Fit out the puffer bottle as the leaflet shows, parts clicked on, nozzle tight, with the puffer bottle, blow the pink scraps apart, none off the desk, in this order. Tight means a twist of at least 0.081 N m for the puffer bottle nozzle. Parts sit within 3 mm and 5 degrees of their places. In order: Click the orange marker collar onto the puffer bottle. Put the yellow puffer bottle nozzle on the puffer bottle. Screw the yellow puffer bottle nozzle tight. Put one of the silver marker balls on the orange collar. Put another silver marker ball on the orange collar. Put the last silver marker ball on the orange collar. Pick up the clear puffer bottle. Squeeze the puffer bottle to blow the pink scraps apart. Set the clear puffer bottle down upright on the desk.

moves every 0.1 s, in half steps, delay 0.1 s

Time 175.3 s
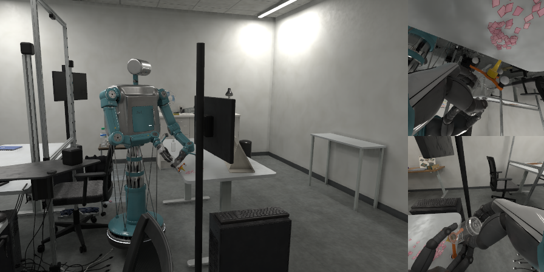C510 R442626751567574499494505400037t516522623i525575625m506571624e349587740 L450632753479492403562422493040t515480624i524424625m507426625e437585852

Rt500505499i500499499
Rt499501501i499499500m500500501
Ri499498500
Rt500510499i498494500m500496499 Lt500488498i499506500m500506499
Rt502525493i498488498m500488496 Lt502474493i499513498m499512496
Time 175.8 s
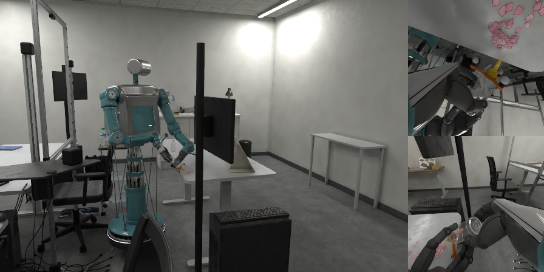C510 R442625751567574499493505400038t515521624i524575625m506572625e349587740 L450632753479492403562422493039t515479624i524424625m507426625e437585852

Rt504537485i498481495m500483493 Lt504463486i498519495m499518493
Rt504535485i498482495m500484493 Lt504466486i498518495m499517493
Rt504535486i498480495m499483494 Lt504469486i498520494m499518493
Rt504533487 Lt504472487
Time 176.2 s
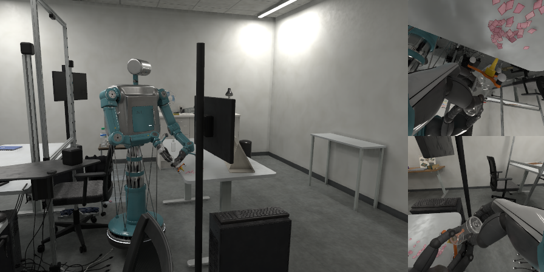C510 R442626751567574500494505400025t516529622i524571625m506567623e349587741 L450632753479492403562422493017t515465622i523432624m506434623e437585852

Rt504533486 Lt504471487i499518495m500517494
Rt504534485 Lt505469485m500517494
Lt505468485i498517495
hold
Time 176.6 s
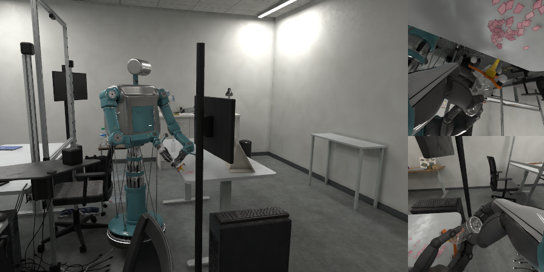C510 R442626751567574500494505400025t515528623i525570625m505566624e349587740 L450632753479492403562422493015t514466622i524436624m507437624e437585852

hold
hold
R497500497500502500500
hold
